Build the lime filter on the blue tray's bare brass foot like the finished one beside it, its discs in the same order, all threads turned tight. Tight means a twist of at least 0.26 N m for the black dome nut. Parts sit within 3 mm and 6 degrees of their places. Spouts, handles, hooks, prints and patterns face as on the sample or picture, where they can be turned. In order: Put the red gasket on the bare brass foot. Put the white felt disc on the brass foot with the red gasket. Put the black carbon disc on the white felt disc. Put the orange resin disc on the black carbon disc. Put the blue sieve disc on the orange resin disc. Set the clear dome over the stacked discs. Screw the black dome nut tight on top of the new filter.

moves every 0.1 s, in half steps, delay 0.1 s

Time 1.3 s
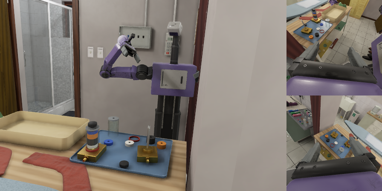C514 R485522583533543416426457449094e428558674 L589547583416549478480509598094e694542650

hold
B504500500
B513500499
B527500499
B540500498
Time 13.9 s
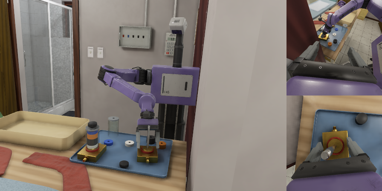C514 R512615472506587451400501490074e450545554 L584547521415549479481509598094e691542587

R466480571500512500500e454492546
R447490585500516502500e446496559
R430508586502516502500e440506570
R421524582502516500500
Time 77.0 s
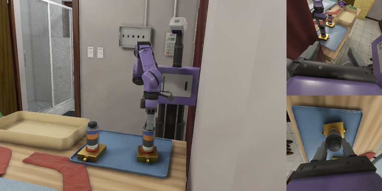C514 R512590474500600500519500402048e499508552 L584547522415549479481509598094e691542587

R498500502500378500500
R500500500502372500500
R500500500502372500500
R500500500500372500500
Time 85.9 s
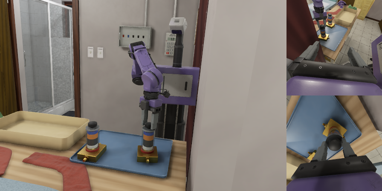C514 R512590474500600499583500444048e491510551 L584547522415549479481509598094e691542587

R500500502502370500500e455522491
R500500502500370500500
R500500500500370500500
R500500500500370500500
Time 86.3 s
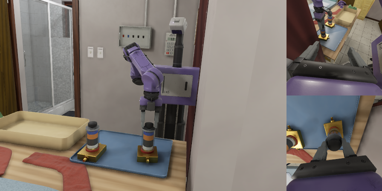C514 R512590474500600500598500521048e483513550 L584547522415549479481509598094e691542587

R500502500500370500500
R500500500500370500500e463530491
R500502500502370500500
R500500500500370500500
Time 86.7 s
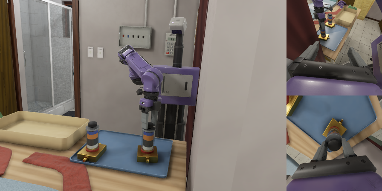C514 R512590474500600499553500585048e477518548 L584547522415549479481509598094e691542587

R500500500500370500500
R500500500500370500500e473532493
R500500500500370500500
R500500500500370500500
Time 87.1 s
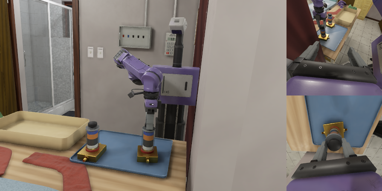C514 R512590474500600500475500597048e473524547 L584547522415549479481509598094e691542587

R500500500500370500500
R500500500500370500500e483534493
R500500500500370500500
R500500500500370500500
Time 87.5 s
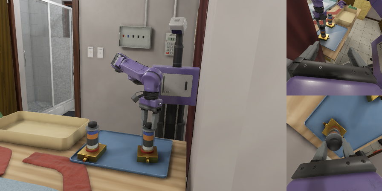C514 R512590474500600500413500549048e470529546 L584547522415549479481509598094e691542587

R500500500500370500500
R500502500500370500500e489534494
R500502500500370500500
R500500500500370500500
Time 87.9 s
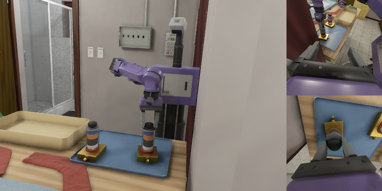C514 R512590474500600500404500471048e468535545 L584547522415549479481509598094e691542587

R500500500500378500500e493532495
R500500500500414500500
hold
hold
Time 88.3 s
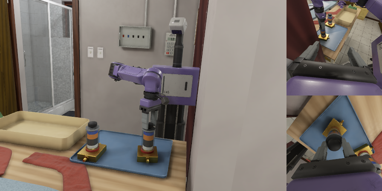C514 R512590474500600500443500418048e467539544 L584547522415549479481509598094e691542587

hold
R500500502500500500500
hold
hold
R500500500500502500483
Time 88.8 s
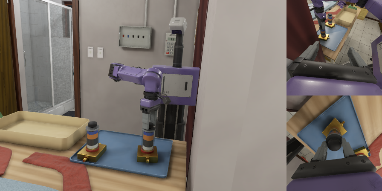C514 R512590474500600500444500417048e467539544 L584547522415549479481509598094e691542587

R500500500500506500500
R500504500500512500500
R500510500500518500500
R500514500500528500500
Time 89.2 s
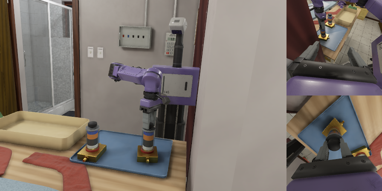C514 R512590474500600500439500420037e467539544 L584547522415549479481509598094e691542587

R500518500500540500492
R500520500500558500500
R500522500500572500500
R500522500500582500500e500492502
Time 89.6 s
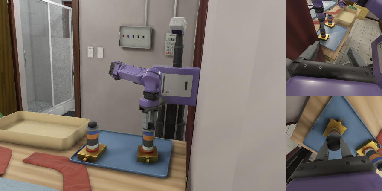C514 R512590474500600500418500443037e467536545 L584547522415549479481509598094e691542587

R500522500500584500500e500492502
R500522500500586500500e502492500
R500522500500582500500e504488501
R500522500500566500500e502492502
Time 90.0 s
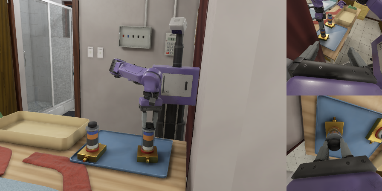C514 R512590474500600500400500492037e468533545 L584547522415549479481509598094e691542587

R500522500500548500500e500496500
R500522500500536500500
R500522500500530500500
R500522500500530500500
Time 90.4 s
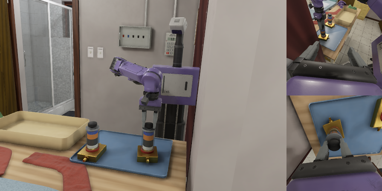C514 R512590474500600500402500518037e469532545 L584547522415549479481509598094e691542587

R500522500500528500500
R500522500500528500500
R500522500500528500500
R500522500500528500500
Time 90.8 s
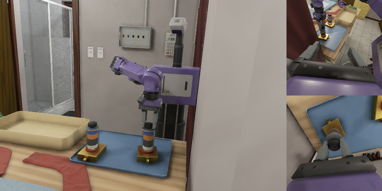C514 R512590474500600499406500535037e469530546 L584547522415549479481509598094e691542587

R500522500500528500500
R500522500500530500500
R500522500502530500500
R500522500502530500500
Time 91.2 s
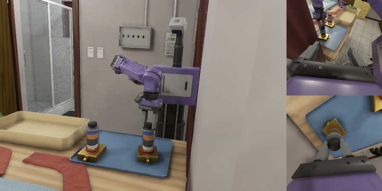C514 R512590474500600499414500551037e470529546 L584546522415549479481509598094e691542587

R500522500500528500500
R500522500500528500500e496506499
R500522500502528500500
R500522500502528500500
